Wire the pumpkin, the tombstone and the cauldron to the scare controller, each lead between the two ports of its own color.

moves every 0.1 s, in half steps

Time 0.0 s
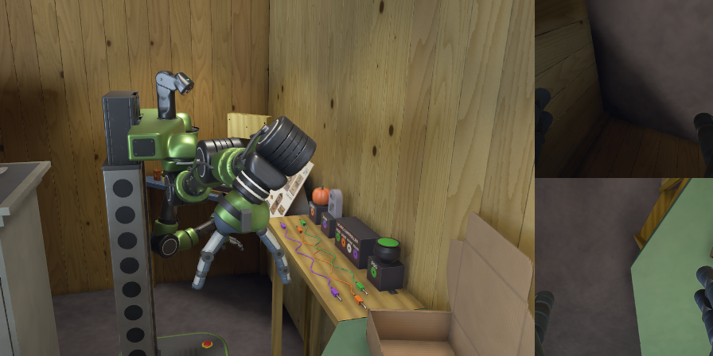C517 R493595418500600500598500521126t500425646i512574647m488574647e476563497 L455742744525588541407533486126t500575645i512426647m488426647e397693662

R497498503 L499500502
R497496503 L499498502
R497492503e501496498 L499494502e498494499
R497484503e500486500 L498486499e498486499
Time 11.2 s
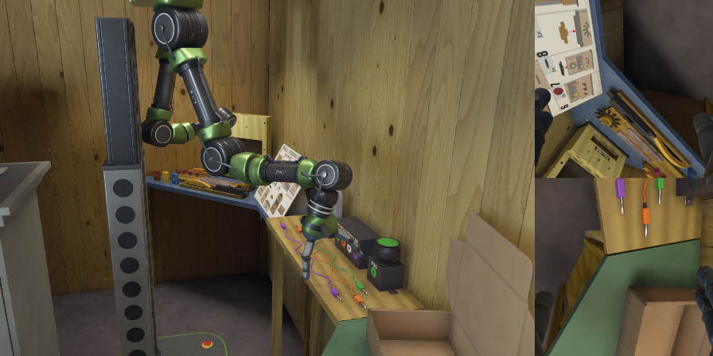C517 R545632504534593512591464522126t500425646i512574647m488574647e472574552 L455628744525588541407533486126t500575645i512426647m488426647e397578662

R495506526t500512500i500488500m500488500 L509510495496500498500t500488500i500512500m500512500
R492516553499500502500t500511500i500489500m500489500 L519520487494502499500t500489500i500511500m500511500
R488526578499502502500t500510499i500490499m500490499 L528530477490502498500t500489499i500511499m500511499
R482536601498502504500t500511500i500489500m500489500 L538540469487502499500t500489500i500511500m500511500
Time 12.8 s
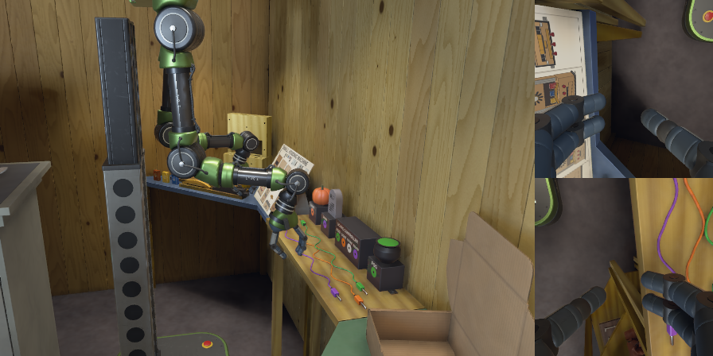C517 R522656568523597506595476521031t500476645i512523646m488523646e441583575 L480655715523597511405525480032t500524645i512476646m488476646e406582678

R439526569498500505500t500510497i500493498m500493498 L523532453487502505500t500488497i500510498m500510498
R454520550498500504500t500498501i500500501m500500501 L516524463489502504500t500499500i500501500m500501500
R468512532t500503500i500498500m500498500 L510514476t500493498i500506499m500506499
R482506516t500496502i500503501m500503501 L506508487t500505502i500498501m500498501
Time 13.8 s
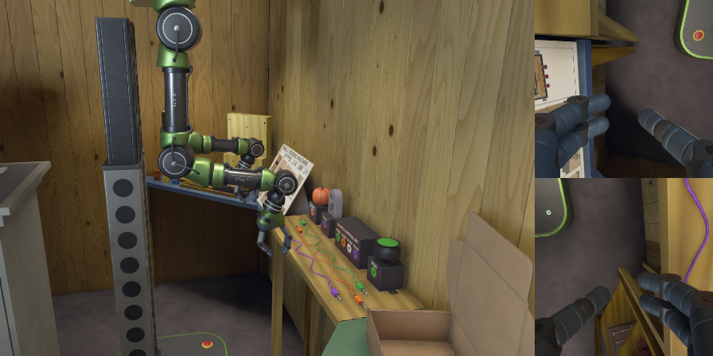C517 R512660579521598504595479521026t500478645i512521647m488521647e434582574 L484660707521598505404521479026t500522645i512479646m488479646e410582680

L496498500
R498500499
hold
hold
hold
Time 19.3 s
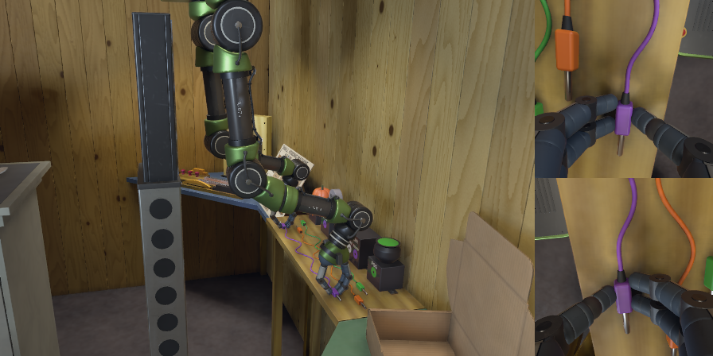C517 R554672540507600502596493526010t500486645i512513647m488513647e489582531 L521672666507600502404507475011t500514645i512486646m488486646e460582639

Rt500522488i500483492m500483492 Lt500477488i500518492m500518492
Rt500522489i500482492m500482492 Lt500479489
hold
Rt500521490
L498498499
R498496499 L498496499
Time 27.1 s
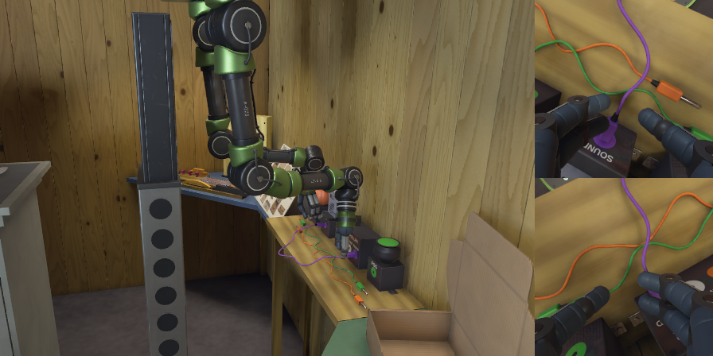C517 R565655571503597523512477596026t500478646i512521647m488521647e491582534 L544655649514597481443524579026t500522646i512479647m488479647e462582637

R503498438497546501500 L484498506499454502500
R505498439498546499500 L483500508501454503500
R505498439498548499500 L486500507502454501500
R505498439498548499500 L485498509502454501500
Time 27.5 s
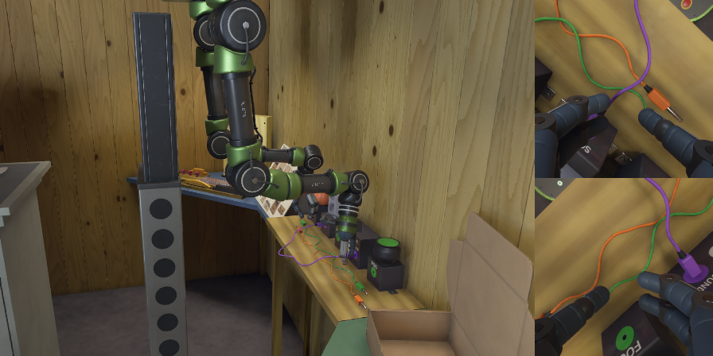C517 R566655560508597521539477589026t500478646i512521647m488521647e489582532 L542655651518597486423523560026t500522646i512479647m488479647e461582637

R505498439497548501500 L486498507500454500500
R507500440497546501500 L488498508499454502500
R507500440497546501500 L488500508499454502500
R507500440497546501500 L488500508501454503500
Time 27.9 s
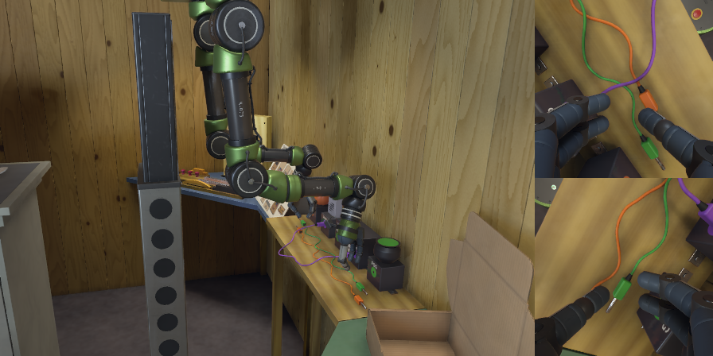C517 R568655550513598517562478575026t500478646i512521647m488521647e489582531 L540655652520598491410522537026t500522646i512479647m488479647e460582637

R507500440500548500500 L488502508502454501500
R507502440500548500500 L486504507502454501500
R506512441498548499500 L488512508500454500500
R504522445497546501500 L489522506499454502500
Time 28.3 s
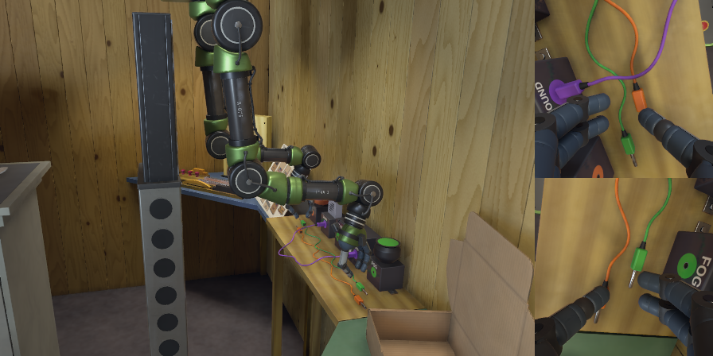C517 R569656539517598512581479555026t500478646i512521647m488521647e490582531 L538656654521598498403521511026t500522646i512479647m488479647e460582637

R504532456497546501500 L490532507499454502500
R504536462499546502500 L491538505500456500500
R502532475500540500500 L494532504500462500500
R501524483500530500500 L495524502500472500500
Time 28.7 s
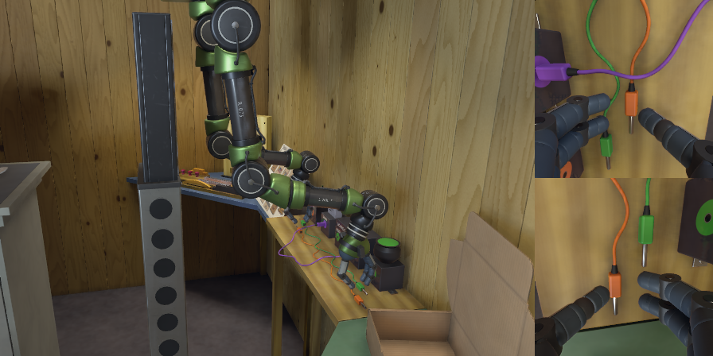C517 R570661533519598507592480534026t500478646i512521647m488521647e492582530 L537662655521598503403521488026t500522646i512479647m488479647e461582638

R498514490498518499500 L497512501500484500500
L496506500500492500500
hold
hold
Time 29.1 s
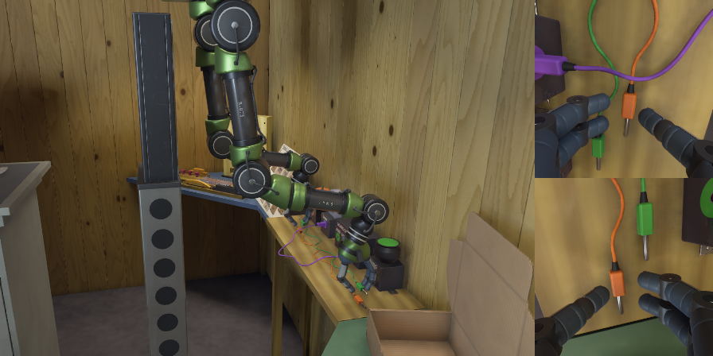C517 R570664531520598504595480524026t500478646i512521647m488521647e493582530 L537664655520598505405521478026t500522646i512479647m488479647e461582638

hold
hold
R498506499500498504500 L500506500498502504500
R501514498500498509500 L502514501497502507500
R503528499498498514500 L504528502494502513500
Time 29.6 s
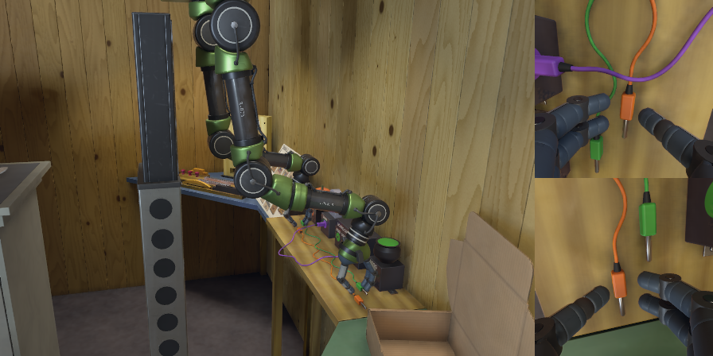C517 R570665531518598505595482525026t500478646i512521647m488521647e494582530 L537665655518598504404519478026t500522646i512479647m488479647e463582638

R503538499496498518500 L505536502495500517500
R502538501495498517500 L504536502496500518500
R500528500496500514500 L502526501498500514500
L497514501499500508500
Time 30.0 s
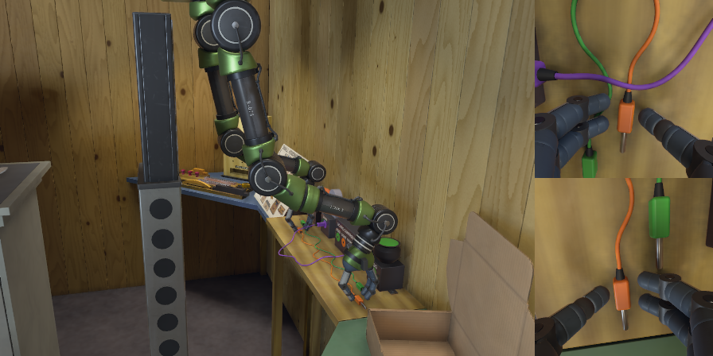C517 R571671531509600503596491526026t500478646i512521647m488521647e504580531 L538671655509600502403510478026t500522646i512479647m488479647e472581640

hold
R496500500 L496500500
hold
hold
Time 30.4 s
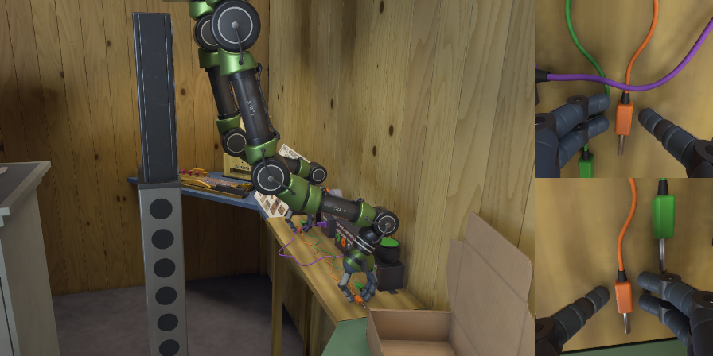C517 R570672531507600502596493525026t500478646i512521647m488521647e505580531 L537672655507600501403507478026t500522646i512479647m488479647e473581641

L500500500
hold
R498498499
L500500500
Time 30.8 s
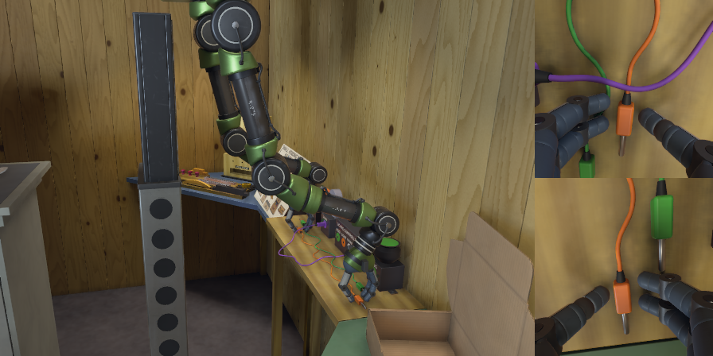C517 R571672531507600502596493525026t500478646i512521647m488521647e505580531 L537672655507600501403507478026t500522646i512479647m488479647e473581641

hold
hold
hold
Rt500505500i500495500m500495500 Lt500496500i500505500m500504500
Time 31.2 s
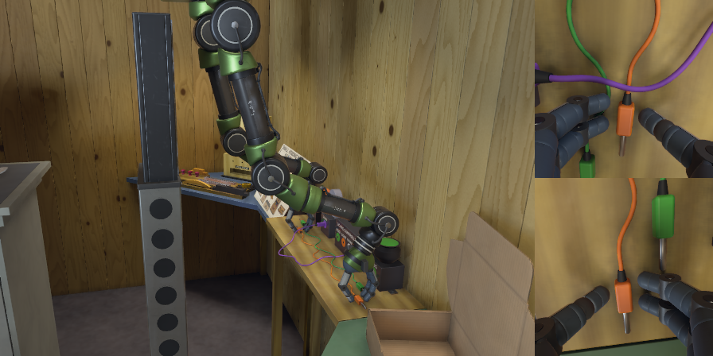C517 R570672531507600502596493525026t500478646i512521647m488521647e505580531 L538672655507600501403507478026t500522646i512479647m488479647e474581641

Rt500506500 Lt500495500m500505500
R500500500i500494500m500495500 Lt500495500i500505500m500505500
Rt500506500i500494500m500494500 Lt500495500i500505500m500505500
Rt500506500i500494500m500495500 Lt500495500i500505500m500505500
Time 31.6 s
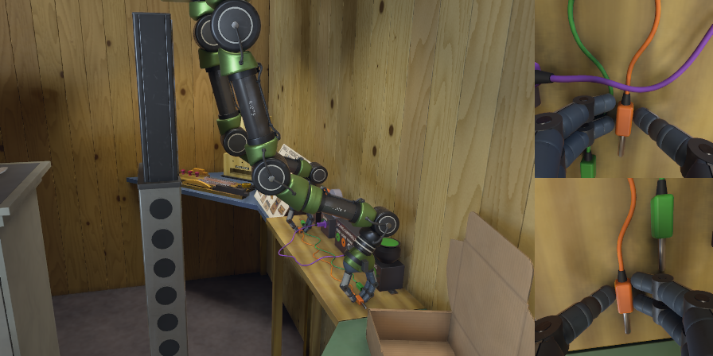C517 R571672531507600502596493525014t500484646i512515647m488515647e505580531 L538672655507600501403507478016t500517646i512484647m488484647e474581641

Rt500503500i500494500m500494500 Lt500495500i500506500m500505500
Rt500505497i500496498m500496498 Lt500499500i500506500m500503500
Rt500514493i500490495m500489495 Lt500494498i500505498m500505498
Rt500522488i500484492m500484492 Lt500485493i500512495m500512495
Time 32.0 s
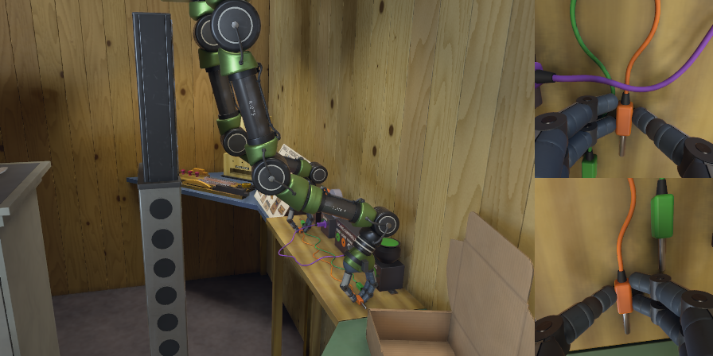C517 R571672531507600502596493525011t500486645i512513647m488513647e505580531 L538672655507600501403507478012t500515646i512486648m488486647e474581641

Rt500523488i500482492m500482492 Lt500477489i500518492m500518492
Lt500476487i500520491m500519491
Lt500477488
Rt500521490m500482492
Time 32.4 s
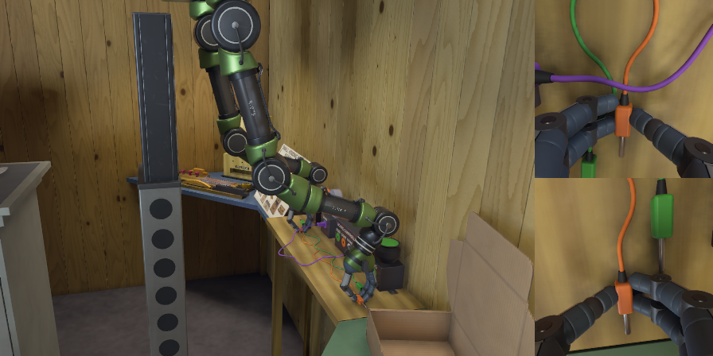C517 R571672531507600502596493525009t500487644i512513646m488513647e505580531 L538672655507600501403507478009t500513645i512486647m488487647e473581641

hold
R497496501
R497490501502500496500 L498496499
R495482502501496492500 L497490501500502500500
R494470508504488486500 L498480504500512500500
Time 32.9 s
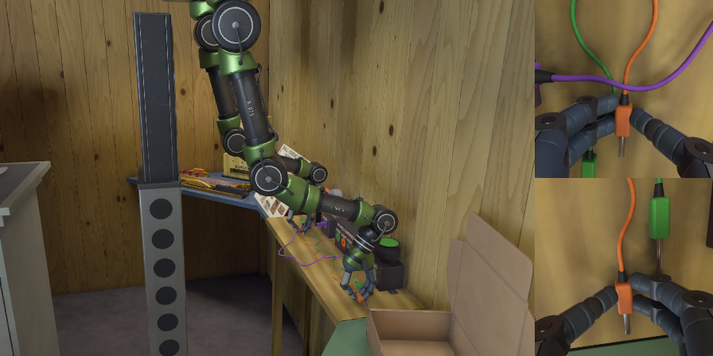C517 R570670531509600503596490527009t500487644i512513646m488513647e503580530 L538671655507600501403507479009t500513645i512487647m488487647e473581641

R491458516506478481500 L497470507501522498500
R489448526508470477500 L497464512501534498500
R487448536510464476500 L497462516500540496500
R486454551509458480500 L499468522500544496500
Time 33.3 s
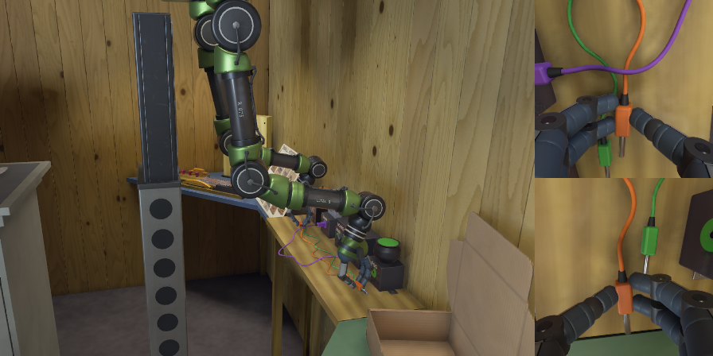C517 R569662536521597511588477542009t500487644i512513646m488513647e491582530 L538665657509600500400509498009t500513645i512486647m488487647e470581640

R485464563508456486500 L498478525500544496500
R483478578506454492500 L496488529500546496500
R484488585504454495500 L498494530501546494500
R482496590503452497500 L499496532499546493500
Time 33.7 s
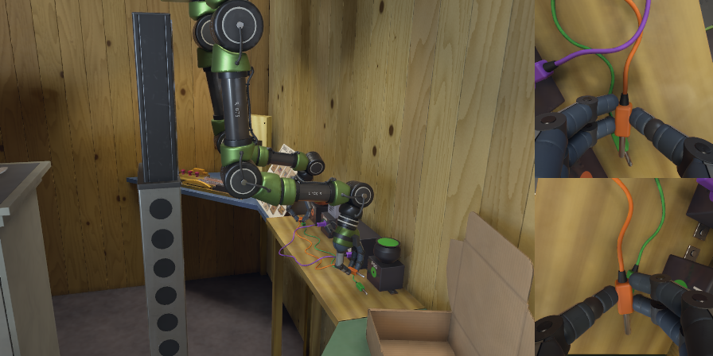C517 R567658549521596519572471563009t500487644i512513646m488513647e485583530 L538663662511599496404512525009t500513645i512487647m488487647e468582640

R482498590501452498500 L497498531499546493500
R481498592500452500500 L496498533499546493500
R482498590500452500500 L497500531498546495500
R481498592502452501500 L497500531498546495500
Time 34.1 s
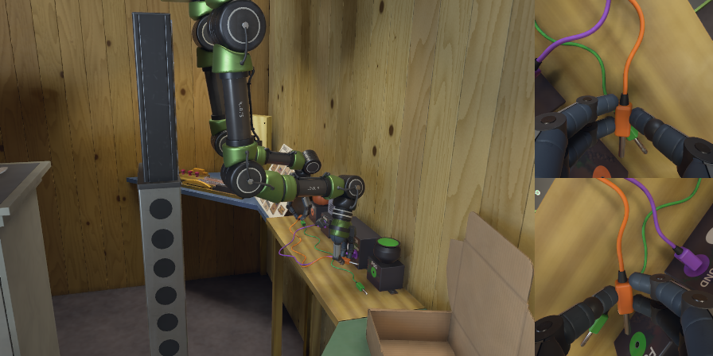C517 R564658565515596524551471581009t500487644i512513646m488513647e487582531 L537663668513599491415516550009t500513645i512487647m488487647e465582640

R484498591500452500500 L499498532498544495500
R484498591499454502500 L499498532498544495500
R484498591497454501500 L499498532498544495500
R483500593497454501500 L497500531496546494500
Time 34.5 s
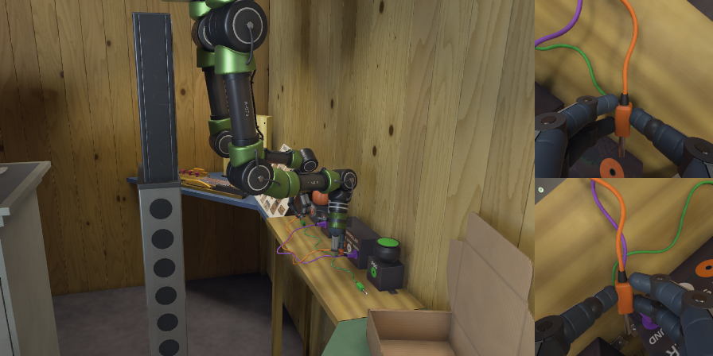C517 R561658582507596526526472592009t500487644i512513646m488513647e491582535 L538663673513598486432519570009t500513645i512487647m488487647e464582640

R481500592497452501500 L497500531496546494500
R483504589497452501500 L498500530495546496500
R484510580497452501500 L499498528497546497500
R487516569498452499500 L498498523497546497500
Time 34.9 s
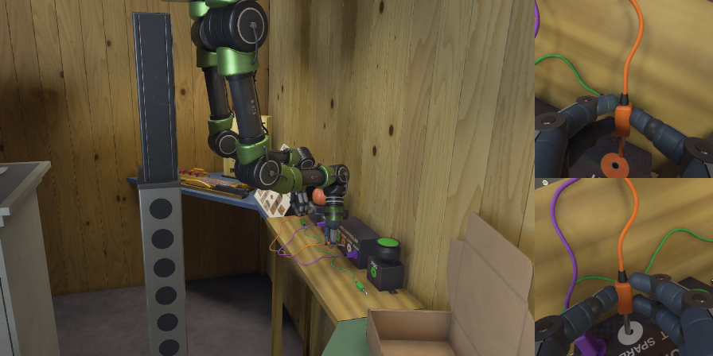C517 R559660597499597525499475597009t500487644i512513646m488513647e496581542 L538663679511597479454523586009t500513645i512487647m488487647e464582640

R488520556498454499500 L498498519499544497500
R492518542498460499500 L499498513499538497500
R492512527500470500500 L499498508500528500500
R496506514500482500500 L498498504500516500500
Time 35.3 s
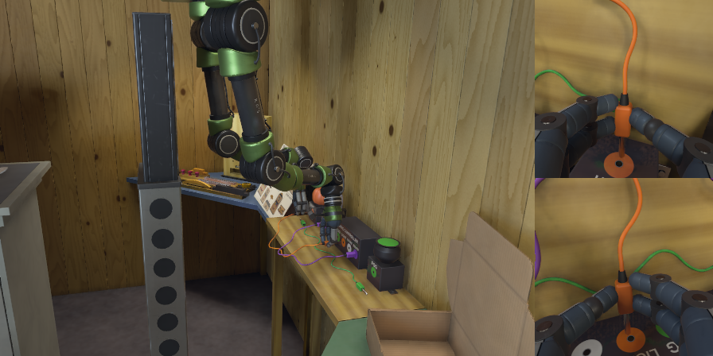C517 R557663604494597524477476594009t500487644i512513646m488513647e500579547 L537663681507597477474524593009t500513645i512487647m488487647e463582641

hold
hold
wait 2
Rt500520491i500481491m500481491
L499498497
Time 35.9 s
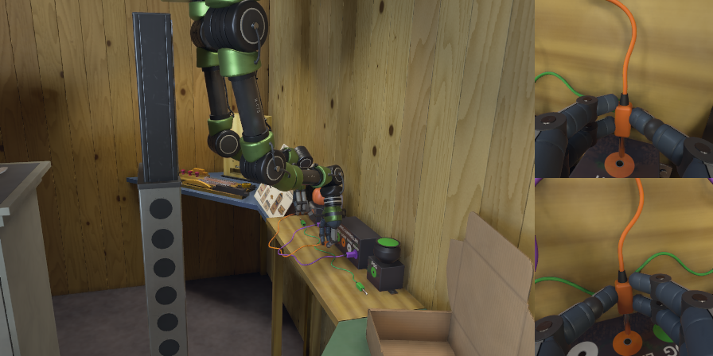C517 R557663604493597523475476594009t500487645i512513646m488513647e500579548 L537663681506597477475524594009t500513645i512487647m488487647e463582641

hold
hold
R503498499501500498500 L501496498500506500500
R509498500501498498500 L502494501501510498500
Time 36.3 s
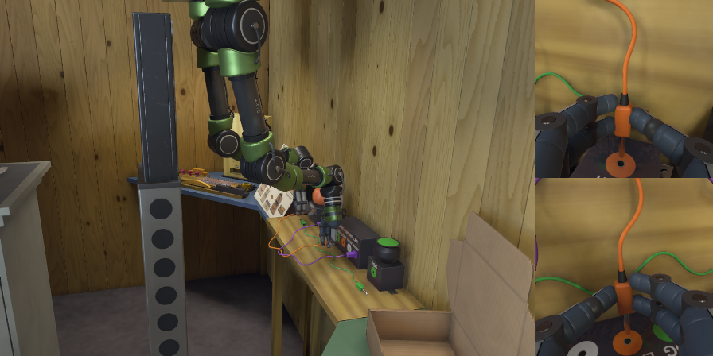C517 R558663604494597524475476594009t500487645i512513646m488513646e500579548 L538663681506597476477524594009t500513645i512487647m488487647e463582641

R513498499 L507494503
R513498499 L510496502
R513498501 L514498504500502500500
R514498502 L514498502
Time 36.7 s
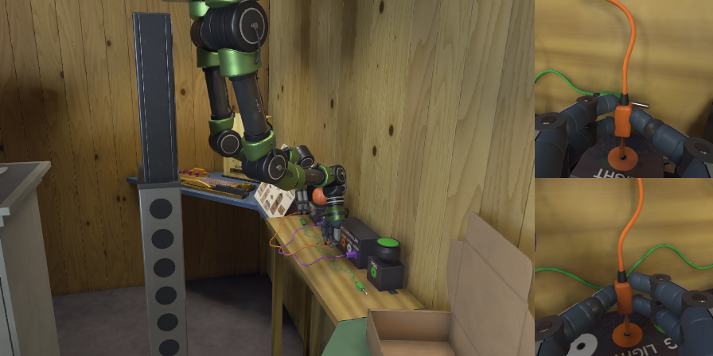C517 R560663605494597524474476594009t500487645i512513646m488513646e501579549 L539663682506597476479524595009t500513645i512487647m488487647e464582641

R520498504 L520498504
R524498504 L524498504
R528498506 L528498506
R530498507 L530498507
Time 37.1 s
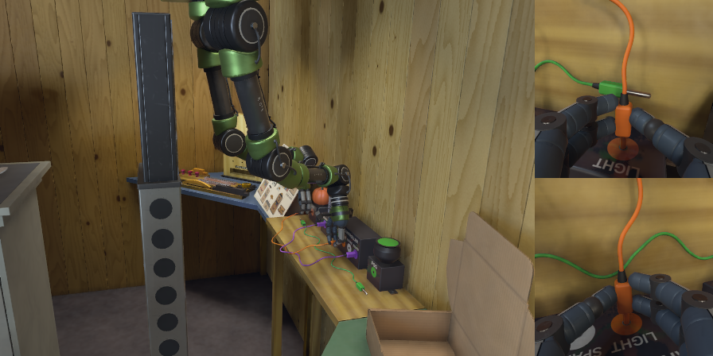C517 R564663605494597524475476594009t500487645i512513646m488513646e504578551 L543663683505597476480524595009t500513645i512486647m488488646e468581643

R534498508 L535496509
R534498508 L534498506
R535496509 L538496508
R531498509 L533498506
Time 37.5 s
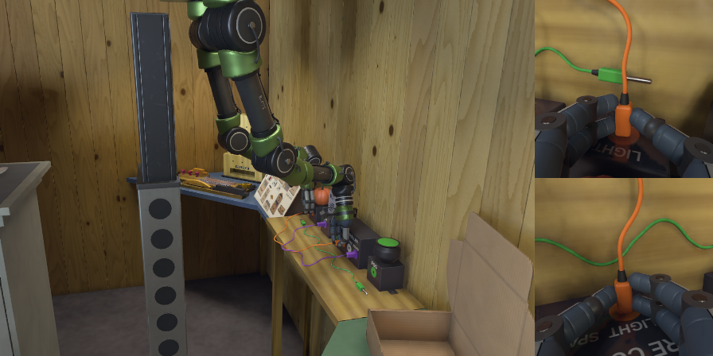C517 R568663607493597523474476594009t500487645i512513646m488513646e508576554 L547663684505597476480524595009t500513645i512487647m488488646e473580645

R524498506 L524498504
Rt500522489i500483493m500483493
hold
hold
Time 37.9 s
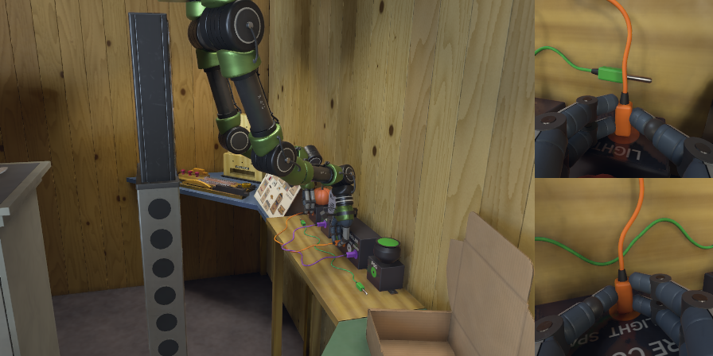C517 R568663606493597523474476593009t500487645i512513646m488513646e509575555 L547663684505597476480524595009t500513645i512486647m488488646e474580646

R514496504 L513498501
R506496501 L507496499
R502496501 L503498497
R500496500 L500498496
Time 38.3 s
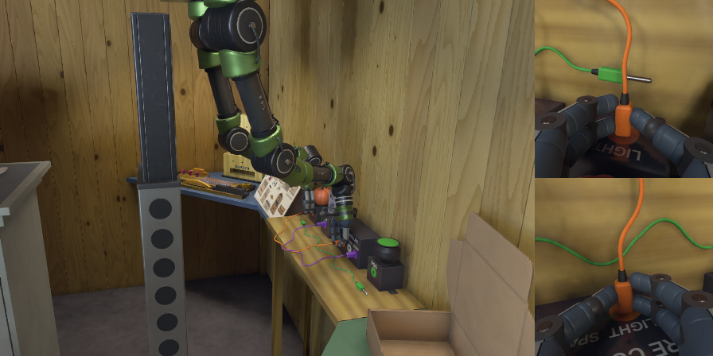C517 R568663606494597523474476594009t500487645i512513646m488513647e508576554 L547663684505597476480524595009t500513645i512487647m488488646e473580645

hold
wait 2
R500498500t500517492i500487494m500487494 L502498496t500483492i500515494m500514494
Rt500506498i500495499m500495499 L500496496500502500500t500494498i500505499m500505499
R496494498t500499500i500501500m500501500 L498494495t500501500i500499500m500499500
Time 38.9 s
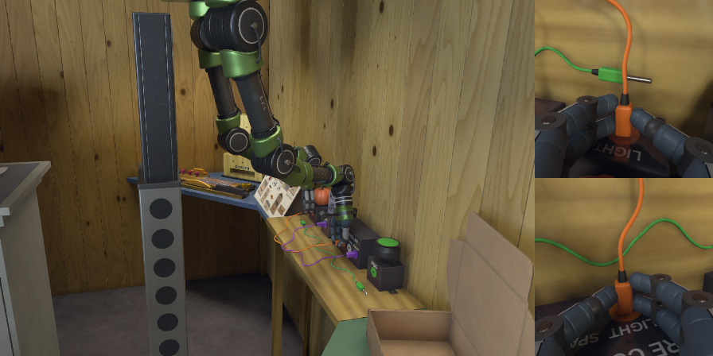C517 R567663606494597523474476594010t500487645i512513647m488513647e508576553 L547663684505597476480524595010t500514645i512486647m488488646e472581645

R493488495500502500500t500498500i500502500m500502500 L493490495500498500500t500502500i500498500m500498500
R484480486500512500500t500497500i500503500m500503500 L482482492500488500500t500502500i500496500m500496500
R474472475500524500500t500497500i500504500m500504500 L470472489500478500500t500503500i500495500m500495500
R462468462500534500500t500494500i500506500m500506500 L459468484500466500500t500505500i500494500m500493500
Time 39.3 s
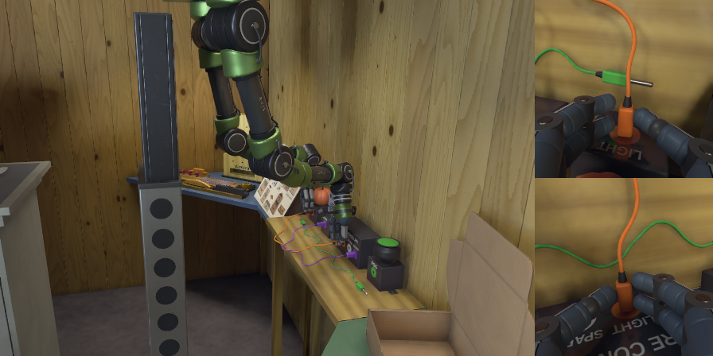C517 R566660605495597524480476595016t500483645i512516647m488516647e505578551 L545661683506597477475524594017t500518646i512483647m488484647e469581643

R463468451500542500500 L458468481500460500500t500506500m500495500
R469474441500546500500 L462474481500456500500t500503500
R483482434500546500500 L470480483500454500500
R497492433499546502500 L482488486501454503500
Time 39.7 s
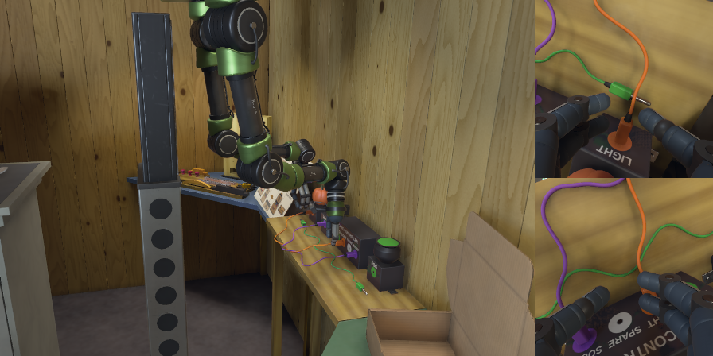C517 R560656596502597524505476597026t500478645i512521647m488521647e497581543 L538656680512597479452524585026t500522646i512479647m488479647e463582640

R506496431497548501500 L490496487501454503500
R513500431497548501500 L497498488501454503500
R515498430497548501500 L499498488500454500500
R515500432499546502500 L499498488500454500500
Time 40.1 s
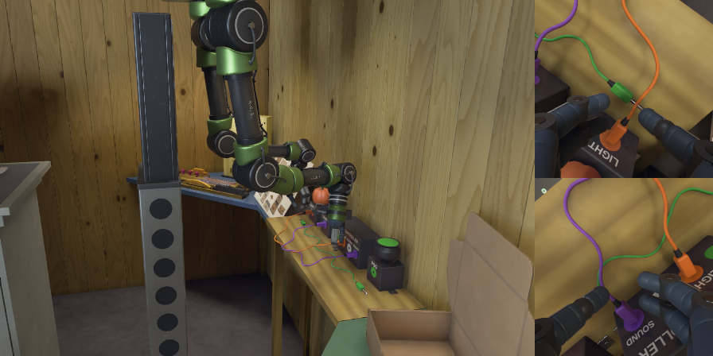C517 R563655584508597522532477592026t500478645i512521647m488521647e495581538 L537655678516597484431523568026t500522646i512479647m488479647e463582640

R513498431500546500500 L499498488500454500500
R515498432498546499500 L500498489501454503500
R515498430498548499500 L501498487501454503500
R517500431497548501500 L501498487499454502500
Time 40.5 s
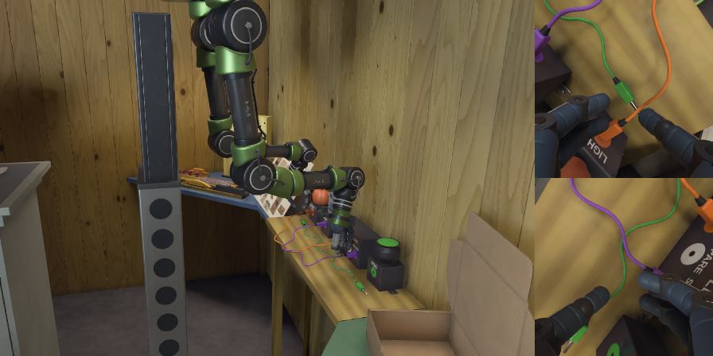C517 R565655572513597518556477579026t500478645i512521647m488521647e493582535 L538655677520597489414522547026t500522646i512479647m488479647e464582640

R516500433499548502500 L500500489499454502500
R518500434499548502500 L502502490499454502500
R518504434500546500500 L504504491500454500500
R521512437498546499500 L507512490500454500500
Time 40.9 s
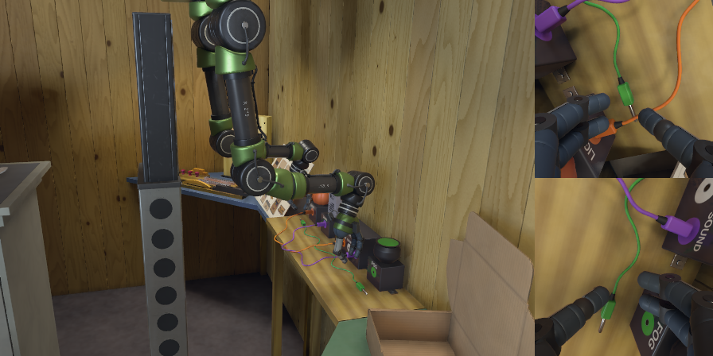C517 R569656561517598514577478560026t500478645i512521647m488521647e493582533 L538656675521598495405522521026t500522646i512479647m488479647e465582641

R523522442497546501500 L510522493500454500500
R524532451499548502500 L511532494499454502500
R521538461499546502500 L511536496499456502500
R515534472500540500500 L508532497499462502500
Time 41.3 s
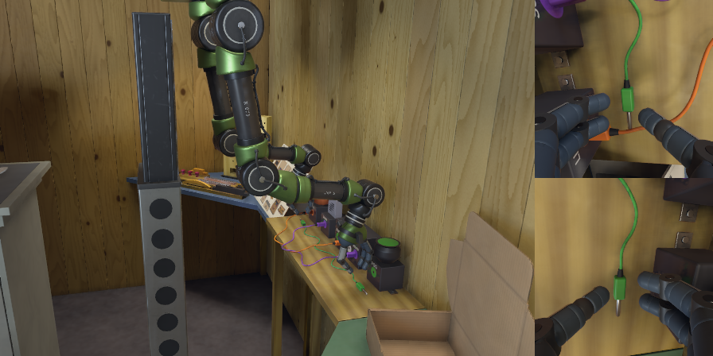C517 R572660552519598509589479540026t500478645i512521647m488521647e497581533 L540660674521598500402521498026t500522646i512479647m488479647e468581642

R511524481500530500500 L503524497500470500500
R503514488500518500500 L501514498
hold
L498500499500498500500
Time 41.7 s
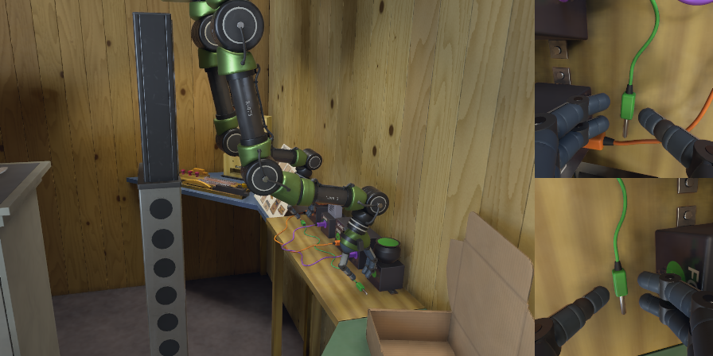C517 R574664549520598505595479524026t500478645i512521647m488521647e499581533 L541664674521598504404521482026t500522646i512479647m488479647e470581643

hold
R500498500
hold
hold
